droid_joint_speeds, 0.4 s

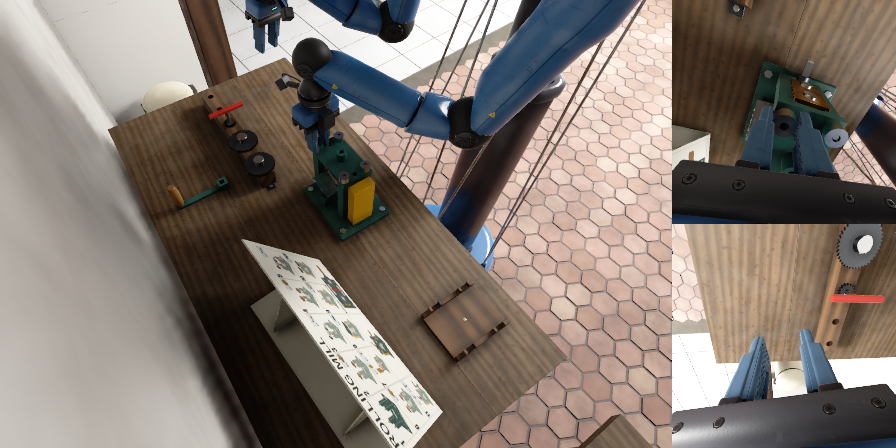R joints 30 0 124 0 -114 38, 394 -396 241, 15 -8 -99, 92 39 11, 34. L joints -43 12 97 0 -110 150, 392 -73 180, 0 0 -100, -96 -29 0, 24. Torso joints 833. Base. Camera 624 548 880, -21 -48 -85, -91 42 -1

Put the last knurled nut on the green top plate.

[0.00, 0.01, -0.01, 0.00, 0.00, 0.00, 0.64, 0.00, 0.00, -0.04, 0.00, 0.03, 0.00, 1.00, 0.000, 0.000, 0.000, 0.000]
